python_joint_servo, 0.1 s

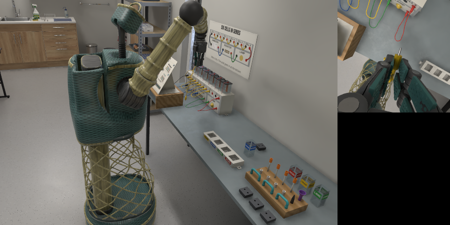R joints 150 11 54 104 -34 -68 44, 589 99 437, 3 1 -100, 30 -95 0, 12. Torso joints 627. Base. Camera -147 -1508 957, 28 84 -46, 96 -29 5
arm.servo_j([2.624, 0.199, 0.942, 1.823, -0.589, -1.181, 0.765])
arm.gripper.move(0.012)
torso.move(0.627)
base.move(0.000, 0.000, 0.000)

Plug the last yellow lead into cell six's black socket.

arm.servo_j([2.643, 0.106, 0.953, 1.786, -0.519, -1.154, 0.908])
arm.gripper.move(0.000)
